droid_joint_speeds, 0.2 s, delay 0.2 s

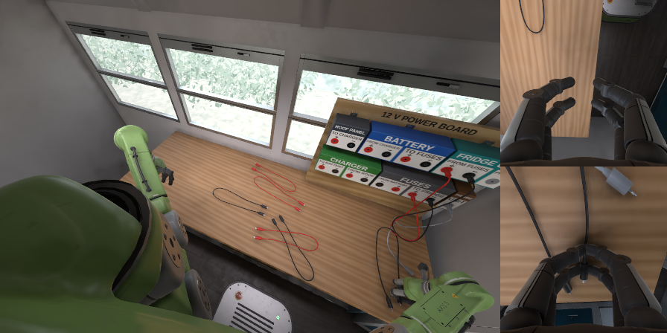R joints 43 -23 75 32 153 97 -161, 380 -466 14, 7 -1 -100, -3 -100 1, 0, tips 18 -1 146, 18 7 147, -18 12 144, -18 -11 144. L joints 53 -18 86 48 67 -156 15, 325 526 222, 0 0 -100, -100 -2 0, 26, tips 18 21 147, 18 -21 147, -18 -21 147, -18 21 147. Torso joints 737. Base. Camera 101 33 820, 59 26 -76, 40 -92 0

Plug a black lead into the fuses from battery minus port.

[-0.04, -0.21, 0.33, 0.14, -0.15, 0.33, 0.08, 1.00, 0.000, 0.000, 0.000, 0.000, 0.000, 0.000, 0.000, 0.000, 0.000, 0.000, 0.000, 0.000, 0.01, 0.01, -0.01, 0.00, 0.00, 0.00, -0.01, 0.80, 0.000, 0.000, 0.000, 0.000, 0.000, 0.000, 0.000, 0.000, 0.000, 0.000, 0.000, 0.000, 0.001, 0.000, 0.000, 0.00]
